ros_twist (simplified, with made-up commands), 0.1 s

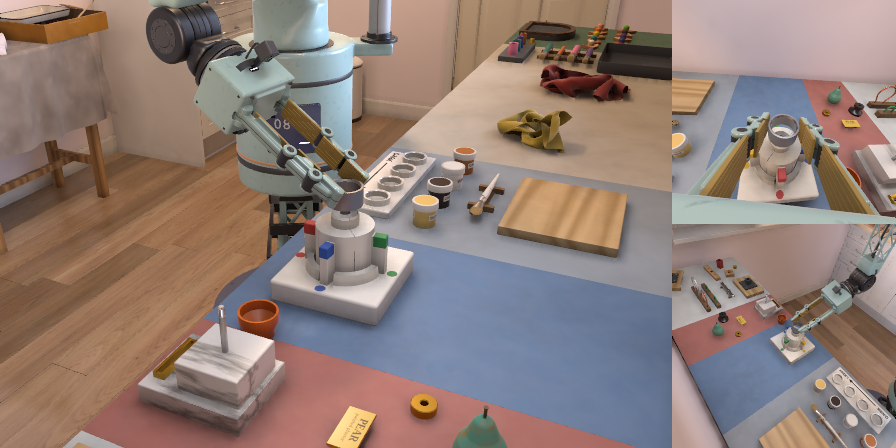R 714 69 173, 51 67 -53, 80 -61 0, 53. Base. Camera 1586 12 558, -89 5 -46, 6 100 0

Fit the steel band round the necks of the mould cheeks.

twist: {linear: {x: 0.000, y: 0.000, z: -0.020}, angular: {x: 0.00, y: 0.00, z: 0.00}}
gripper: {position: 0.043}
cmd_vel: {linear: {x: 0.000, y: 0.000}, angular: {z: 0.00}}
